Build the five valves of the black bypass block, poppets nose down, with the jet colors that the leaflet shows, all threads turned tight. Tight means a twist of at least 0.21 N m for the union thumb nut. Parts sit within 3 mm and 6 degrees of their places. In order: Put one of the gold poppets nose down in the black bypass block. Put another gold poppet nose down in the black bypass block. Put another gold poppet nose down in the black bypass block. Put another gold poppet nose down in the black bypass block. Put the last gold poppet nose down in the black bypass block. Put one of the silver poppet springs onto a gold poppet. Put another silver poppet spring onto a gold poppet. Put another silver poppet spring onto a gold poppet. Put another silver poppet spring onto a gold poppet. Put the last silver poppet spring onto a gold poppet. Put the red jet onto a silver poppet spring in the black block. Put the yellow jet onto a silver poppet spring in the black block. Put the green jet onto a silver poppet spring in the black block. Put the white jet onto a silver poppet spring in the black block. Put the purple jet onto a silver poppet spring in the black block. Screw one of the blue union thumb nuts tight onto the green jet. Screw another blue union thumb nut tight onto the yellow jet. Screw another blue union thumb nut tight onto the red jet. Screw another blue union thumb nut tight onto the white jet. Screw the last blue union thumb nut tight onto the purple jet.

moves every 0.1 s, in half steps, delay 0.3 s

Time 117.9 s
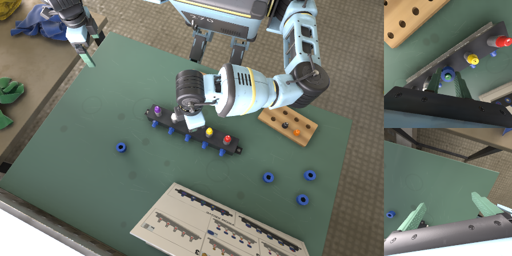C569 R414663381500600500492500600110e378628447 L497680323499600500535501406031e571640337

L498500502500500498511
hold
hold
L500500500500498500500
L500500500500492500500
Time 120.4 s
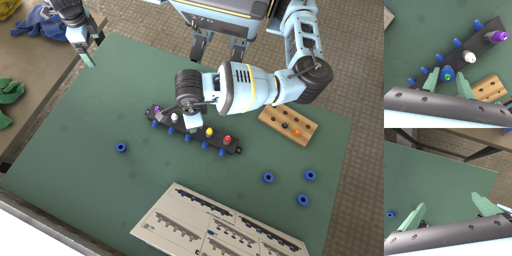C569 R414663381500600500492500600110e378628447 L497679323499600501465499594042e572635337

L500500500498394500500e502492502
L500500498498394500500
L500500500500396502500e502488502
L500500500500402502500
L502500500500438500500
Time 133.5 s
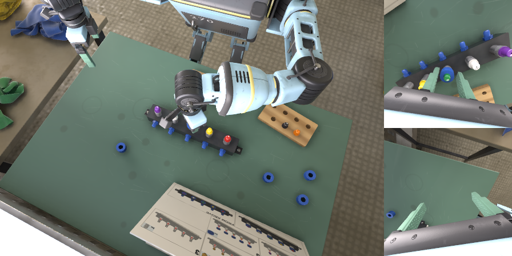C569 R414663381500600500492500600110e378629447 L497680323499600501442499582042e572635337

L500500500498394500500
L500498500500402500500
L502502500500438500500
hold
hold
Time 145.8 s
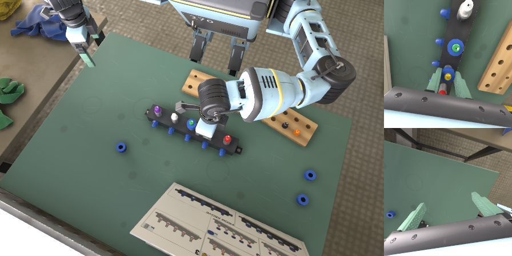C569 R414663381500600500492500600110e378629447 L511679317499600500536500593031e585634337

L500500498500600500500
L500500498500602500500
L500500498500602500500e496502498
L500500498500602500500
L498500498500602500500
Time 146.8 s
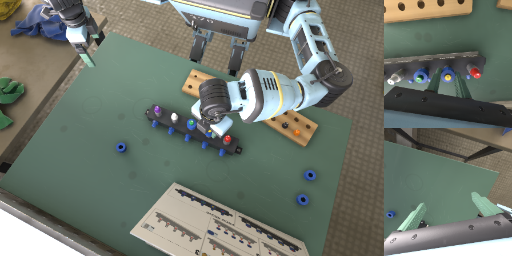C569 R415663381500600500492500600110e378629447 L512679317499600500570501429031e585638337

hold
hold
L500500500500492500500
L500500500500454500500
L500500500500412500500
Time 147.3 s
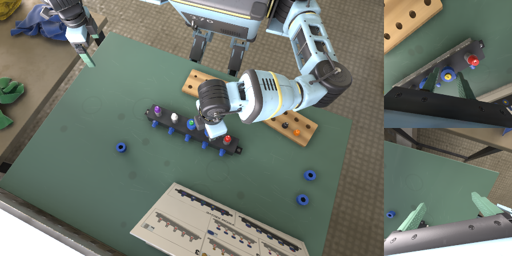C569 R414663381500600500492500600110e378629447 L511679317499600501539501408042e585638337

L500500500500392500500e504492502
L500500500500390500500
L500500500498390500500
L500502502500390500500e500492500
L500500500500390500500
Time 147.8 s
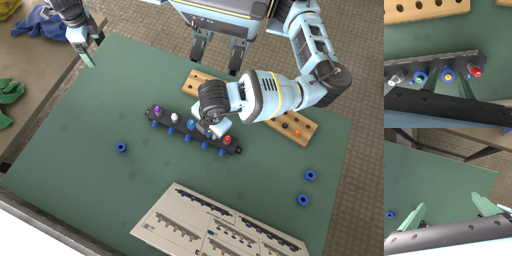C569 R414663381500600500492500600110e378629447 L511680317499600501581501441042e585638337

L500498500500388500500
L500500500500390500500e498488502
L500500500500390500500
L502500500500390500500
L502502500500390500500e502492502
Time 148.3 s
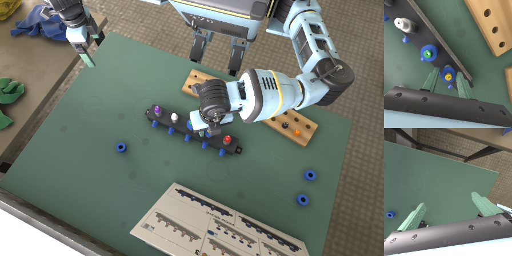C569 R414663381500600500492500600110e378629447 L511679317499600500592501539042e585636337

L500500500500390500500
L500498500500390500500
L500500500500390500500e500490502
L500500500500390500500
L500500500500392500500
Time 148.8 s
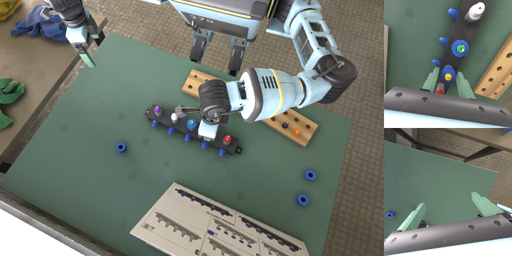C569 R414663381500600500492500600110e378629447 L511679317499600500514500599042e585633337

L500500500500392500500e498488502
L500500500500390500500
L500500500500390500500e502486504
L500500500500390500500
L500500500498390500500
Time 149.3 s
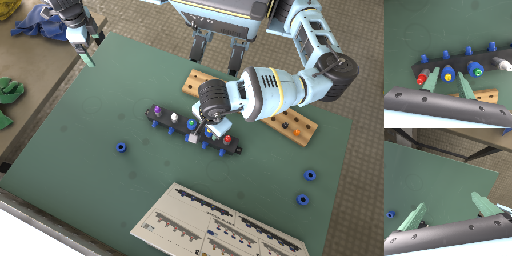C569 R414663381500600500492500600110e378629447 L511680317499600501423499563042e585631338

L500502500500390500500e500484504
L502500500500390500500
L500498500500388500500
L500500500500390500500
L500500500500390500500e498484504
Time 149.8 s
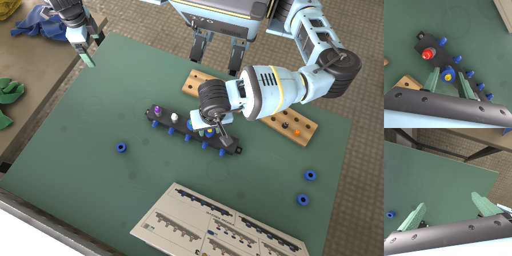C569 R414663381500600500492500600110e378629447 L511680317499600500406499467042e585628339

L500500500498396500500
L500500500498436500500
L500502500500478500500
L500500500
L500500500500500500480
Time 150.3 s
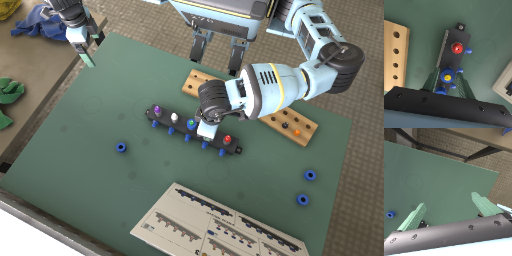C569 R414663381500600500492500600110e378629447 L511679317499600500479500402042e585624340

hold
hold
hold
L500500500500508500500
L500500500500546500500
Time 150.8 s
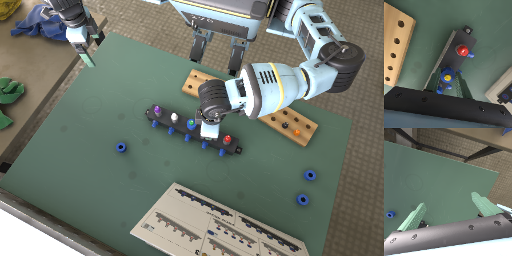C569 R414663381500600500492500600110e378629447 L511680317499600500489500401031e585624340

L500500500500588500500e500508498
L500500500500606500500
L500500500500610500500
L500498500502610500500e500514496
L500498500502612500500
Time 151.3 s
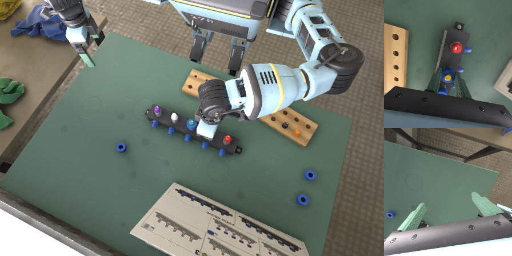C569 R414663381500600500492500600110e378629447 L511680317499600500466500406031e585625339

L500498500500610500500e500506498
L500498500500608500500
L500498500502610500500
L500498500500612498500e498508498
L500498500500610500500
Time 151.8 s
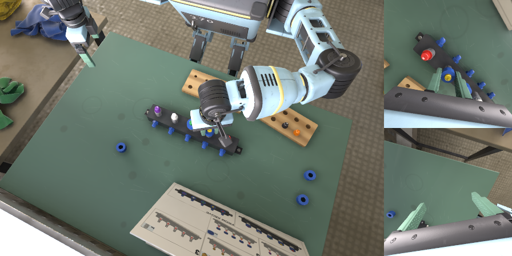C569 R414663381500600500492500600110e378629447 L511680317499600500402499481031e585629339

L500498500500610500500
L500498500500610500500e500510498
L500498500500610500500
L500498500500610500500e496504498
L500498500500610498500
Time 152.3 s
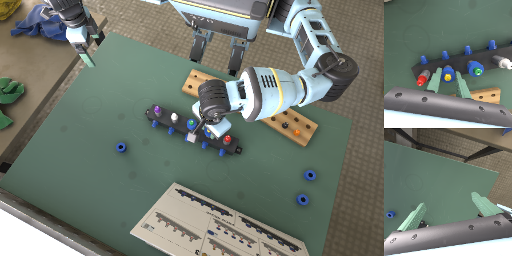C569 R414663381500600500492500600110e378629447 L511680317499600500441499580031e585632338

L500498500500608498500
L500498500502610500500e496506498
L500498498502610500500
L500498498500610500500
L500498498500610500500e498504498
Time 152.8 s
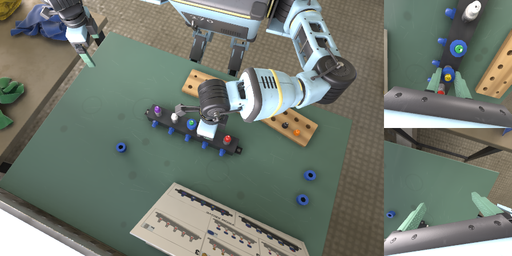C569 R414663381500600500492500600110e378629447 L511680317499600500538500593031e585635337

L500498498500610500500
L500498498500610500500
L500498498500610500500e496504498
L500498498500610500500
L498498498500610500500
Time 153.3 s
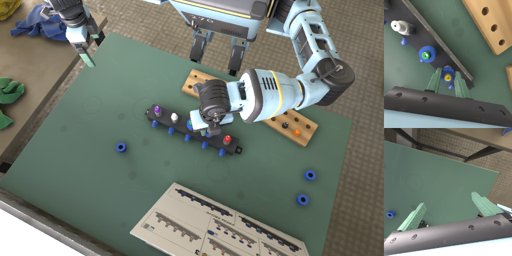C569 R414663381500600500492500600110e378629447 L511680317499600501599501515031e585636337

L498498498500612500500e498500500
L498498498500602500500
L498498498500564500500
L498498498500524500500
hold
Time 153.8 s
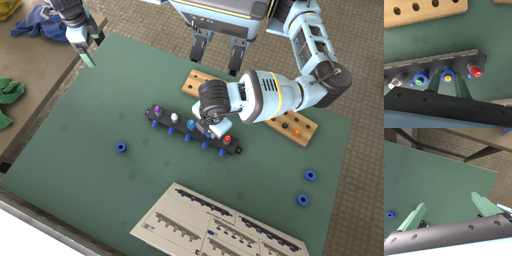C569 R415663381500600500492500600110e378629447 L512680317499600501564501423031e585638337

hold
L498498498500500500511
hold
hold
hold
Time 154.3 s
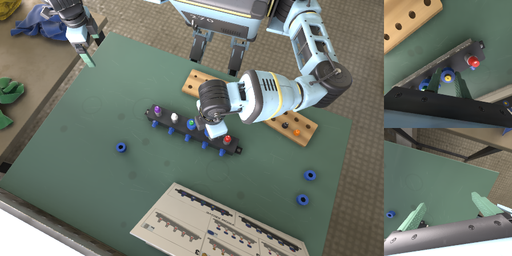C569 R415663381500600500492500600110e378628447 L512680317499600501539501408031e585639337

L500500502500492500500
L500500502500454500500
L500500500500412500500
Re500500502 L500502500500394500500e500492502
L500500500500390500500
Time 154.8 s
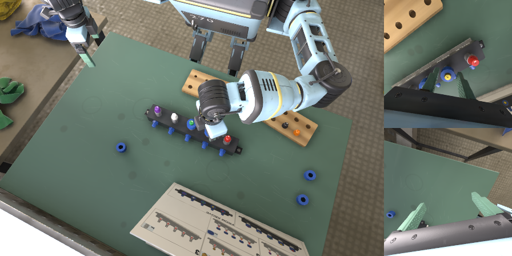C569 R414663381500600500492500600110e378628447 L511680317499600500541501409042e585638337

L500498500498390500500
L500500500498390500500e500490500
L500502500500388500500
L500500500500390500500
L500498500500390500500e498492502
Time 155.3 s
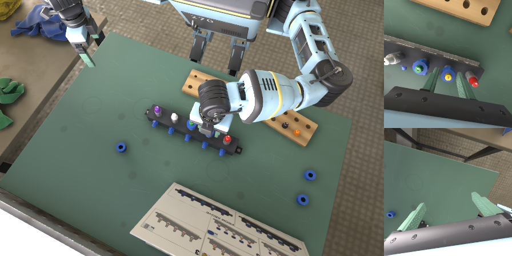C569 R414663381500600500492500600110e378628447 L511680317499600500598501478042e585637337

L500500500500390500500
L500500500500390500500e500490502
L502502500500390500500
L502500500500390500500e502490502
L500500500500390500500
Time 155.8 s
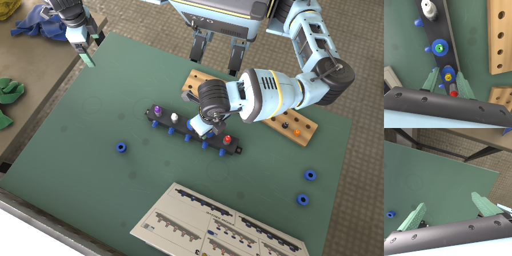C569 R414663381500600499492500600110e378628447 L511680317499600500569500572042e585635337

L500498500498390500500e498486502
L500500500500390500500
L500500500500388500500
L500500500500390500500e498488502
L500500500500390500500
